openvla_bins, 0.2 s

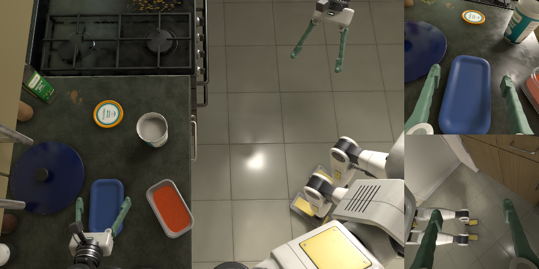R 343 -221 997, -20 88 44, -82 -40 42, 124. L -286 201 962, -1 -60 80, 100 -1 1, 124. Camera 1030, 1 -27 -96

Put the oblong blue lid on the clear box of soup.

128 128 128 128 128 128 255 128 130 140 128 128 128 255
